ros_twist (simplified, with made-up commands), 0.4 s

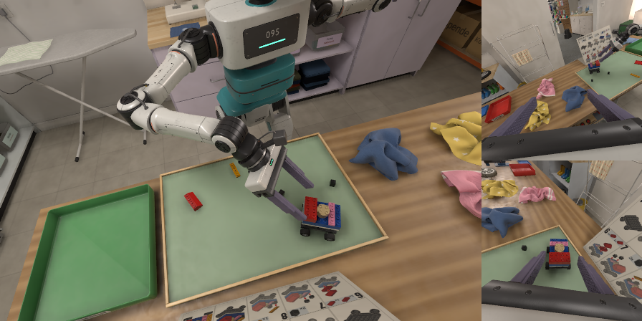R 627 -173 146, 49 48 -72, 70 -71 0, 81. L 334 368 409, 76 -34 -55, -48 -87 -13, 128. Base. Camera 815 -379 674, -57 18 -80, 41 91 -9

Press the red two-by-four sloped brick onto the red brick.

right_twist: {linear: {x: -0.066, y: -0.093, z: 0.012}, angular: {x: -0.05, y: 0.06, z: -0.73}}
right_gripper: {position: 0.081}
left_twist: {linear: {x: 0.000, y: 0.000, z: 0.000}, angular: {x: 0.00, y: 0.00, z: 0.00}}
left_gripper: {position: 0.128}
cmd_vel: {linear: {x: 0.000, y: 0.000}, angular: {z: 0.000}}
